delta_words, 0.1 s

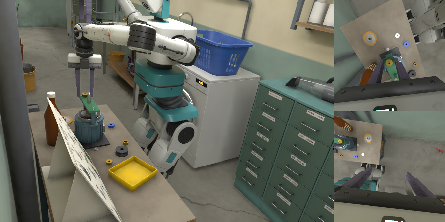R -390 227 1462, 0 100 0, -48 0 88, 128. L -294 473 1092, 0 100 1, 97 0 24, 40. Base. Camera 1432, 5 43 90, 99 -11 0

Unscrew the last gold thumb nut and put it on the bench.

R right 0 L tipaway 0 close 40
